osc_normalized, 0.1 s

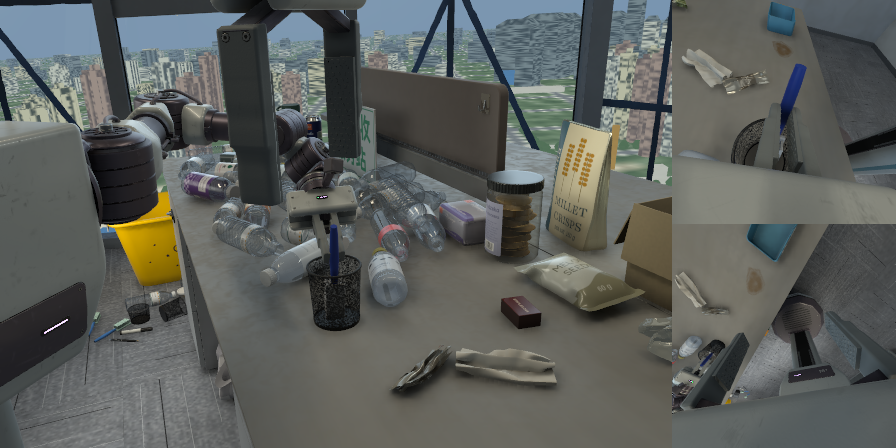R 445 30 382, 0 0 -100, 0 -100 0, 104. L 272 415 125, 52 -72 -46, -82 -58 -1, 11. Camera 607 -274 461, -41 85 -34, 91 41 -5

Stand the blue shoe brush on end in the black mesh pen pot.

[0.000, 0.000, 0.000, 0.000, 0.000, 0.000, -1.00, 0.002, 0.002, -0.002, 0.000, 0.000, 0.000, 0.31]
